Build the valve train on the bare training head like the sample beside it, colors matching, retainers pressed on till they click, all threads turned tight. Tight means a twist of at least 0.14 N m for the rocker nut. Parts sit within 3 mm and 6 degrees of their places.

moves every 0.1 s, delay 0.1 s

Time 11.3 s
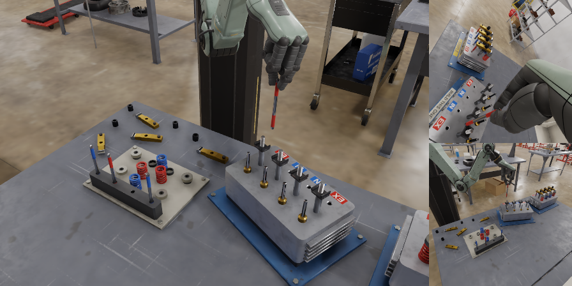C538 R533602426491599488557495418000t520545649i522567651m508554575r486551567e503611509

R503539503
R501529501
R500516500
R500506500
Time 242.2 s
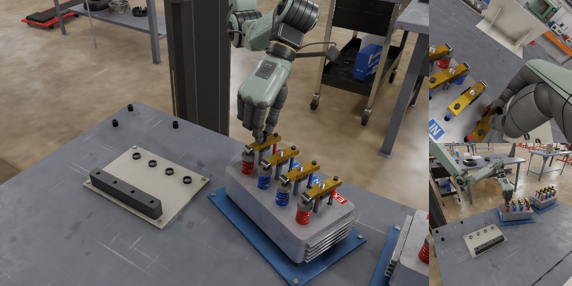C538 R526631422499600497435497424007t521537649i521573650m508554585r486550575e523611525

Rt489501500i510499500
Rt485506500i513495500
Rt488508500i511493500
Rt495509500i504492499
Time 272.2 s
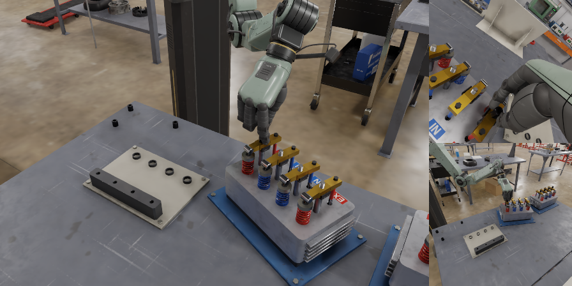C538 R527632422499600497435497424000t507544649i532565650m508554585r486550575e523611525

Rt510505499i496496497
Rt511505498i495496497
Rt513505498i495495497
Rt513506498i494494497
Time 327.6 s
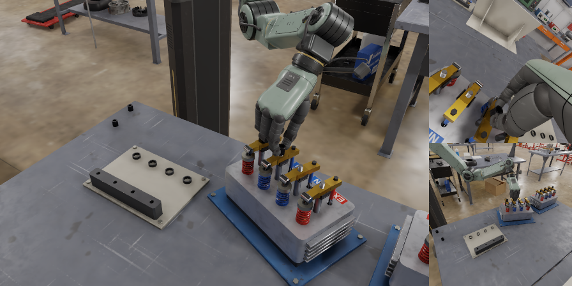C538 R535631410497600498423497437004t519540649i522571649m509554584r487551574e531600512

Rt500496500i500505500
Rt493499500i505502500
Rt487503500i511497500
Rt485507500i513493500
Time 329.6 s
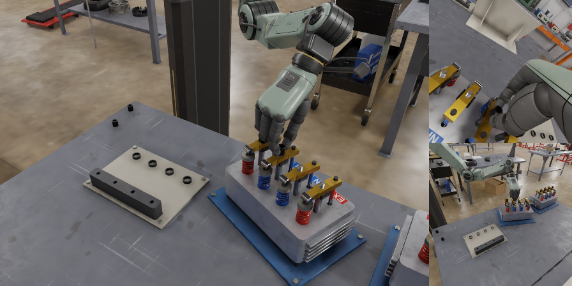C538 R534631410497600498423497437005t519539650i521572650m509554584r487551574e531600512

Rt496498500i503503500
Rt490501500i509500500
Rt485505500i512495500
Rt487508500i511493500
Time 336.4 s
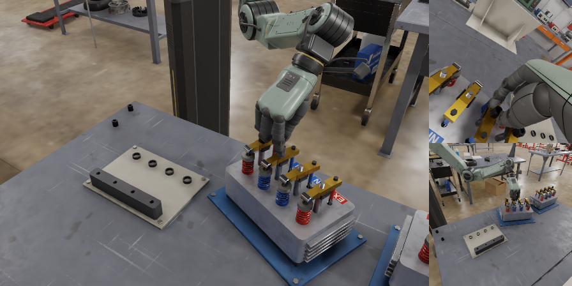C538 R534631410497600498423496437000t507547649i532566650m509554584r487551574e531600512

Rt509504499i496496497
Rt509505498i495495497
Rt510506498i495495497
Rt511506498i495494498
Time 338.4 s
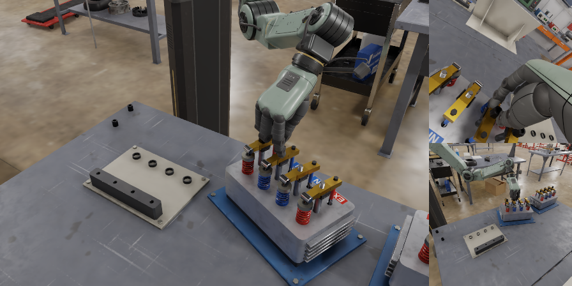C538 R534631410497600498423496437000t508546649i532566650m509554584r487551574e531600512

R500501500t509505499i495496498
Rt510505498i495495497
Rt511506498i495495497
Rt511507497i496494497
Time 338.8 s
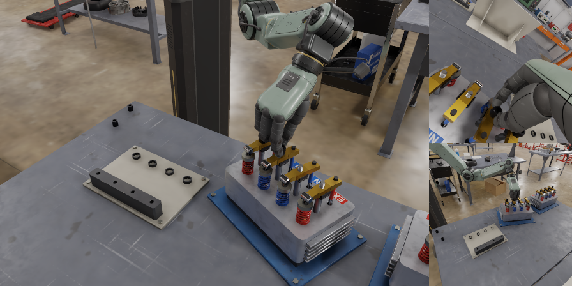C538 R534631410497600498423496437000t512542649i527570650m509554584r487551574e531600512

Rt510508498i496493498
hold
Rt505500500i498502500
Rt503497500i499505500
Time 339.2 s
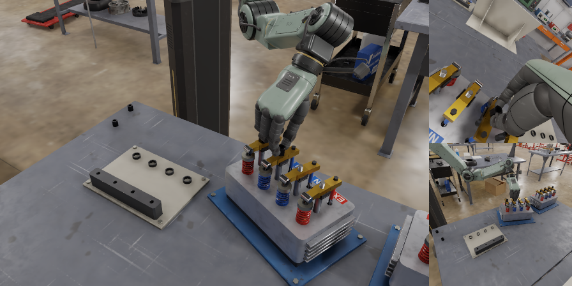C538 R534631410497600498423497437004t518540650i521571650m509554584r487551574e531600512

Rt502496499
Rt496498499i503503499
Rt490501500i509499500
Rt486506500i513495500
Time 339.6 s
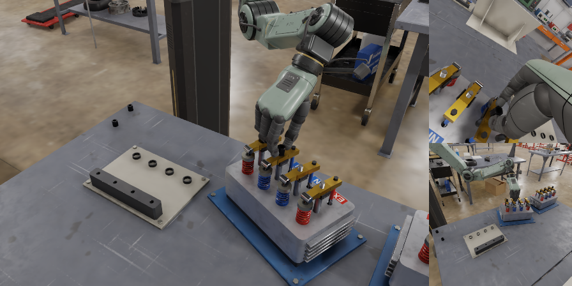C538 R534631410497600498423496437009t518536649i523575649m509554584r487551574e531600512

Rt488508500i512493500
Rt494509499i505493499
Rt502509500i498492499
Rt508509499i495491498
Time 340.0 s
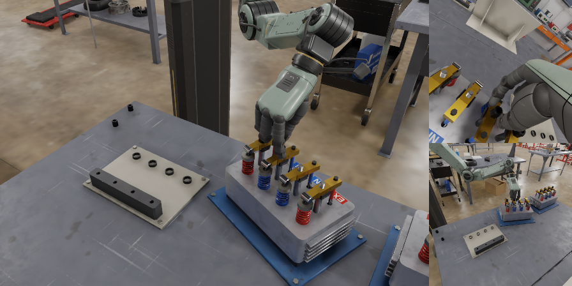C538 R534631410497600498423496437000t505545649i535568649m509554584r487551574e531600512

Rt509506500i496494499
Ri497495498
Rt508504499i496495498
Rt509504499i496495498
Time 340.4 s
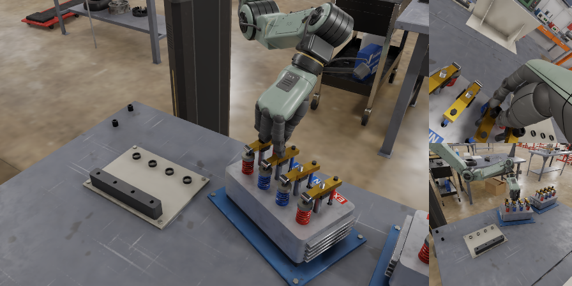C538 R534631410497600498423496437000t508546649i532567650m509554584r487551574e531600512

Rt510504498i495495497
Rt511505498i495495497
Rt511507498i494495497
Rt511508498
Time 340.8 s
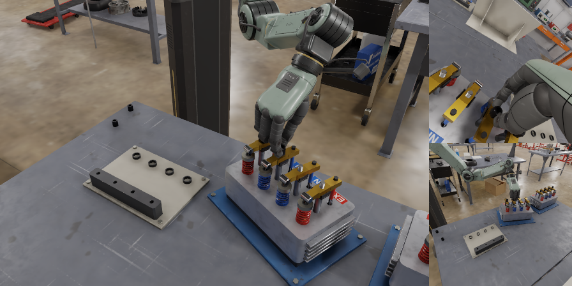C538 R534631410497600498423497437001t512542649i526570649m509554584r487551574e531600512

hold
Rt505500499i498501500
Rt504498499i499504500
Rt503496499i499505500
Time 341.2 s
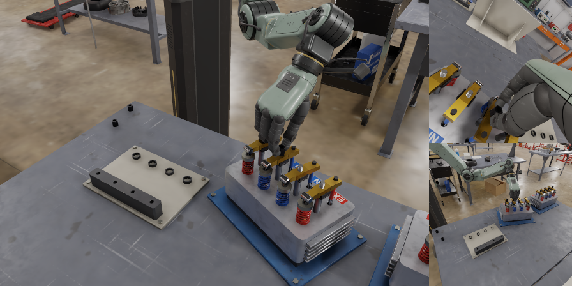C538 R534631410497600498423497437005t519539649i522572650m509554584r487551574e531600512

Rt499498500i501504500
Rt492500500i506501500
Rt487504500i512497500
Rt486508500i513493500
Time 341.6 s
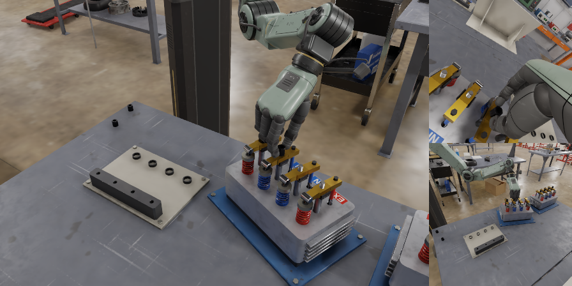C538 R534631410497600498423496437009t516537649i525576649m509554584r487551574e531600512

Rt492508500i508492500
Rt500509500i501492499
Rt506509499i496491498
Rt508509499i495491498
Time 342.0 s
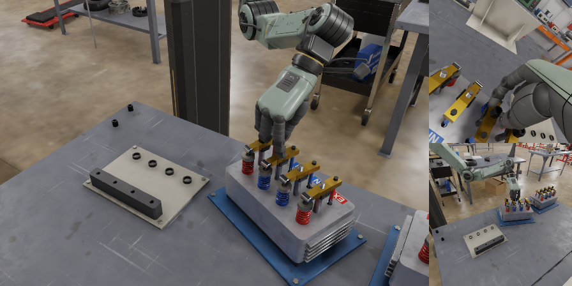C538 R534631410497600498423496437000t506546649i535567649m509554584r487551574e531600512

Rt508505500i496495499
Ri496495498
Rt509504499i496496497
Rt509505498i495496497
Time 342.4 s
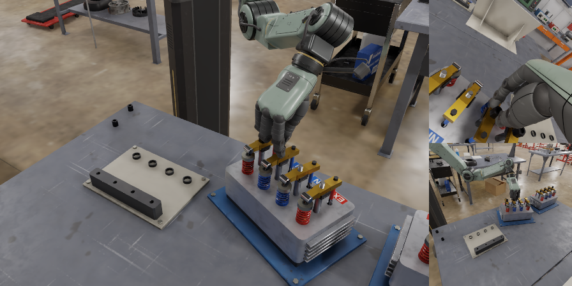C538 R534631410497600498423496437000t509545650i531567650m509554584r487551574e531600512

Rt510505498i495495498
Rt510506498i494495498
Rt510507498i495494498
Rt510509497
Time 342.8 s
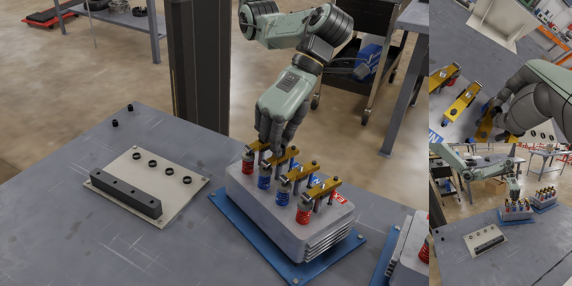C538 R534631410497600498423497437002t514541650i525570650m509554584r487551574e531600512

hold
Rt504499500i499503500
Rt503497500i499505500
Rt501497500i499505500
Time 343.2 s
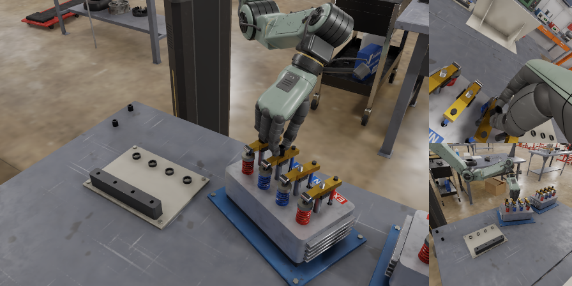C538 R534631410497600498423497437005t519539650i522572650m509554584r487551574e531600512

Rt495498500i504503500
Rt489502500i510499500
Rt485506500i513494500
Rt489509499i510492499
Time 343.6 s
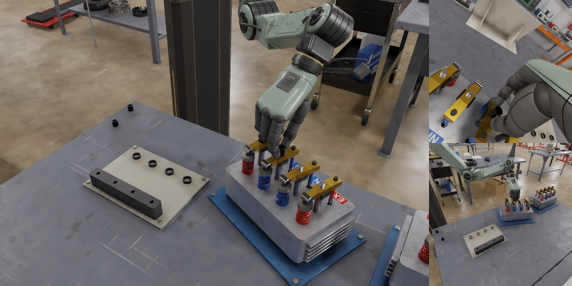C538 R534631410497600498423496437008t512537650i528575650m509554584r487551574e531600512

Rt497509499i504492499
Rt504509499i498492498
Rt508509499i495491498
Rt509505500i496494499
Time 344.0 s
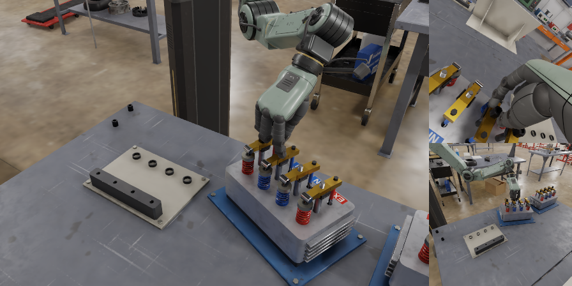C538 R534631410497600498423496437000t507546649i534566649m509554584r487551574e531600512

Ri496495499
Rt508504499i496496498
Rt509505498i496496497
Rt509505498i495495497
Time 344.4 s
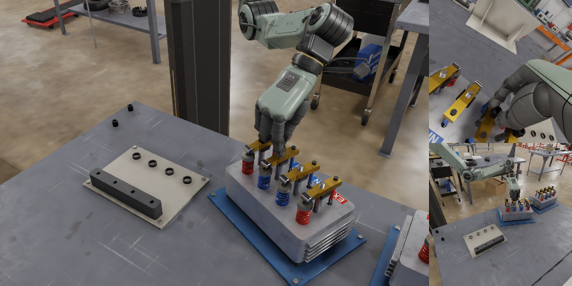C538 R534631410497600498423496437000t509544649i530568650m509554584r487551574e531600512

Rt510506498i495495497
Rt511507498i495494498
Rt511508498i496494498
hold
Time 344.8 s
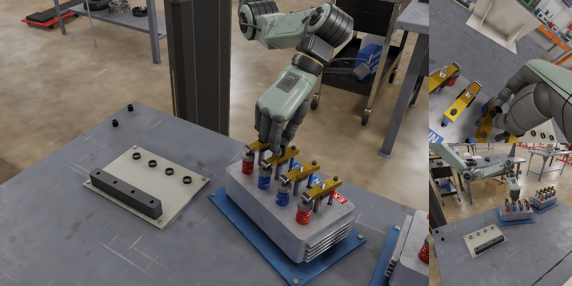C538 R534631410497600498423497437002t515541649i524570650m509554584r487551574e531600512

Rt505500500i498501500
Rt503497499i499504500
Rt502496499i499505500
Rt498498499i502504499
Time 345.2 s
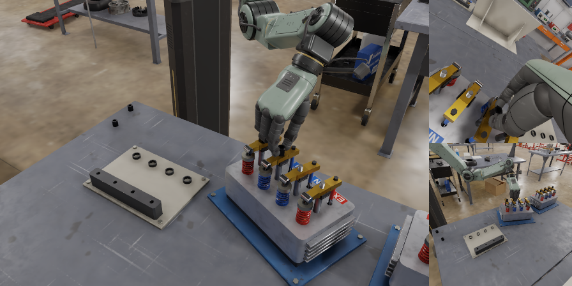C538 R534631410497600498423497437007t520538649i521573650m509554584r487551574e531600512

Rt491501500i508501500
Rt486505500i512496500
Rt486508500i512493500
R500501500t493508500i506492500
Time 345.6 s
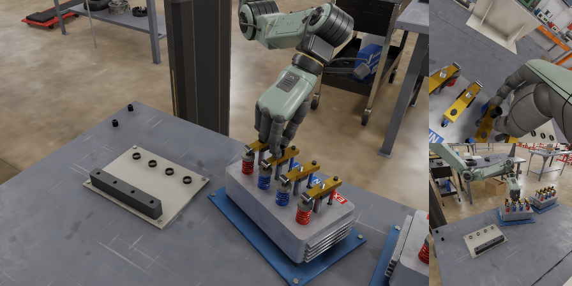C538 R534631410497600498423496437006t509539649i531574650m509554584r487551574e531600512

Rt501509500i500492499
Rt507509499i495491498
Rt508509499i495491498
Rt508505500i496495499
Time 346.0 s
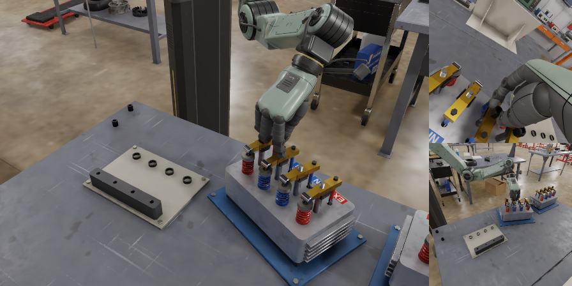C538 R534631410497600498423497437000t507547649i533566649m509554584r487551574e531600512

Rt509504500i497495498
Rt509504499i496496497
Rt510505498i496496497
Rt510506498i495495497
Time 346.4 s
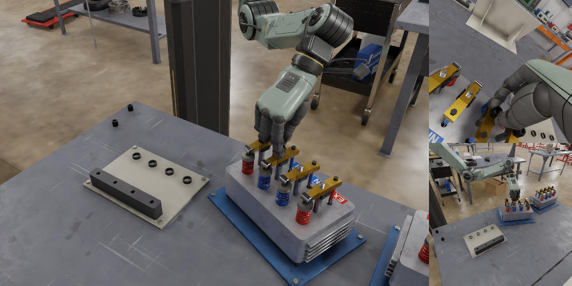C538 R534631410497600498423496437000t510544650i530568650m509554584r487551574e531600512

Rt511506498i495495498
Rt511507498i495494498
hold
Rt509510497
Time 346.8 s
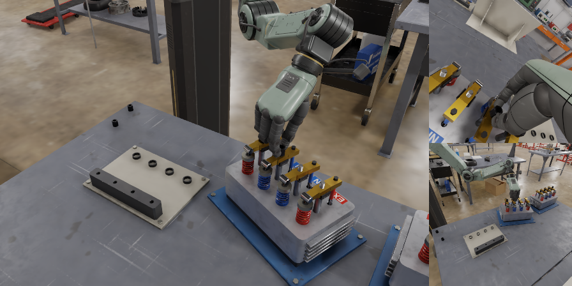C538 R534631410497600498423497437003t516540650i523571650m509554584r487551574e531600512

Rt504499499i499503500
Rt503496499i499506500
Rt500497500i500505500
Rt494499500i505502500
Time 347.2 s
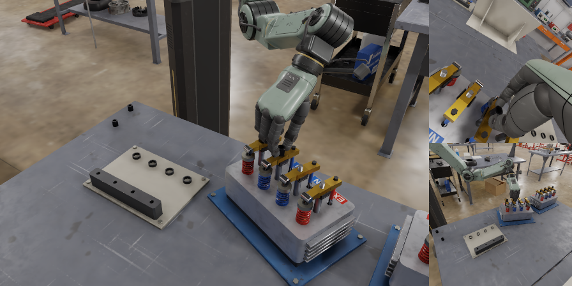C538 R534631410497600498423496437008t521537649i521575650m509554584r487551574e531600512

Rt488503500i511497500
Rt485507500i513494500
Rt490508500i509493500
Rt498509500i503492499
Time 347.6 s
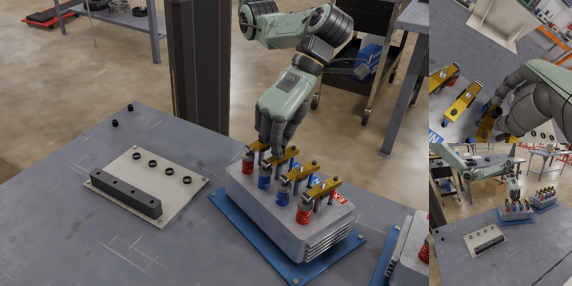C538 R534631410497600498423496437004t507540650i534572650m509554584r487551574e531600512

Rt506510499i497491498
Rt508510499i494491498
Rt508505500i495495499
Rt508504499
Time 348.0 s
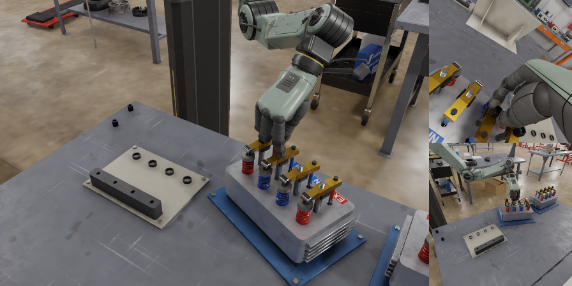C538 R535631410497600498423496437000t507547649i532566650m509554584r487551574e531600512

Rt509505499i497495498
Rt509505498i496495497
Rt510506498i495496497
Rt511506498i495495497
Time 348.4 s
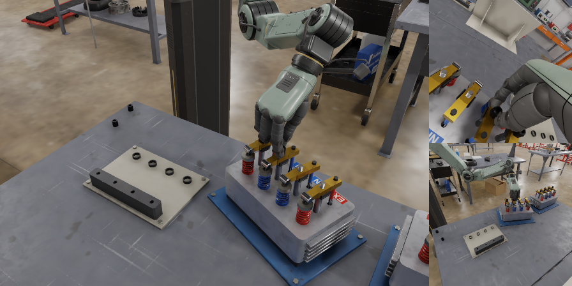C538 R534631410497600498423496437000t510543649i529568650m509554584r487551574e531600512

Ri495494497
Rt510509498
Rt509510497i498493498
Rt505500499i498502500
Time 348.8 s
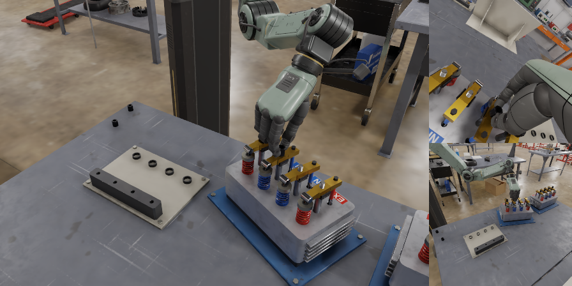C538 R534632410497600498423497437003t516540650i522571649m509554584r487551574e531600512

Rt504497499i499505500
Rt501496500i499505500
Rt496498500i503503500
Rt490501500i509500500
